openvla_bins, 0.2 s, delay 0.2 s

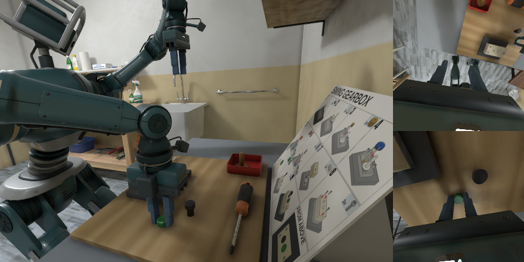R -72 183 420, 6 97 25, 93 4 -35, 23. L -58 -208 694, 6 96 26, -35 27 -90, 50. Base. Camera 1159, -6 -96 -26

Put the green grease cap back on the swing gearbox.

126 101 121 128 128 128 0 128 128 128 128 128 128 115 128 128 128
